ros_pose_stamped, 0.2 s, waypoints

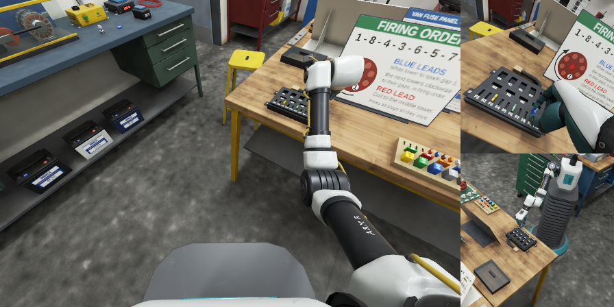R 662 -328 90, 12 15 -98, 82 -58 1, 7, tips 16 31 124, 15 61 125, 7 44 65, -10 42 59, -22 41 52. Base. Camera 103 -5 530, 59 -1 -81, -1 -100 0
pose: {position: {x: 0.6623, y: -0.3280, z: 0.0896}, orientation: {x: -0.883, y: -0.459, z: -0.088, w: 0.041}}
gripper: {position: 0.0068}
thumb: {thumb_x: 0.0156, thumb_y: 0.0307, thumb_z: 0.1242}
index: {index_x: 0.0154, index_y: 0.0607, index_z: 0.1255}
middle: {middle_x: 0.0069, middle_y: 0.0444, middle_z: 0.0650}
ring: {ring_x: -0.0098, ring_y: 0.0422, ring_z: 0.0586}
little: {little_x: -0.0219, little_y: 0.0411, little_z: 0.0524}
base: {forward: 0.0000, left: 0.0000, turn_left: 0.000}

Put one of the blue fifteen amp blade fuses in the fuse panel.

pose: {position: {x: 0.6599, y: -0.3319, z: 0.0907}, orientation: {x: -0.886, y: -0.461, z: -0.043, w: 0.008}}
gripper: {position: 0.0000}
thumb: {thumb_x: 0.0159, thumb_y: 0.0377, thumb_z: 0.1225}
index: {index_x: 0.0161, index_y: 0.0536, index_z: 0.1236}
middle: {middle_x: 0.0068, middle_y: 0.0444, middle_z: 0.0648}
ring: {ring_x: -0.0099, ring_y: 0.0422, ring_z: 0.0587}
little: {little_x: -0.0212, little_y: 0.0408, little_z: 0.0516}
